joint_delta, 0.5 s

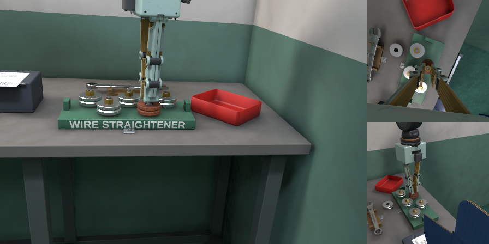R joints -27 54 81 0 45 -164, 845 421 82, 0 0 -100, 20 -98 0, 18. Torso joints 153. Camera 789 -317 307, 17 91 -37, 99 -16 7

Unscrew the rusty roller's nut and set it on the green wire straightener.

R500500500500500500515
